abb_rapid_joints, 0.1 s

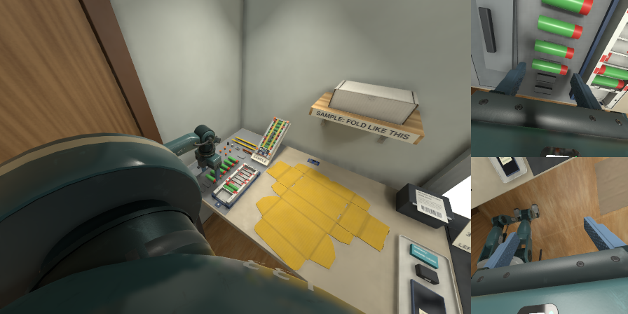R joints 30 107 -6 123 -64 102 -150, 284 -395 366, 0 0 -100, 0 -100 0, 110. L joints -12 58 11 100 -122 92 12, 338 495 49, 1 0 -100, 16 -99 0, 76. Torso joints 444. Base. Head 47 41. Camera 87 61 577, 51 55 -66, 73 -68 0
T_ROB_R: MoveAbsJ [30.1,107.2,-6.3,122.9,-63.5,101.7,-149.8], vmax, fine, tool0;
T_ROB_R: g_MoveTo 110.0;
T_ROB_L: MoveAbsJ [-11.9,57.6,10.9,100.2,-121.9,92.4,11.9], vmax, fine, tool0;
T_ROB_L: g_MoveTo 76.4;
Set_torso [443.7];
Set_base [0.0,0.0,0.0];
Set_head [46.9,41.3];

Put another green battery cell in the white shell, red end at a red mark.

T_ROB_L: MoveAbsJ [-11.7,57.5,10.4,100.0,-122.1,92.0,11.7], vmax, fine, tool0;
Set_base [-0.1,-0.1,0.0];
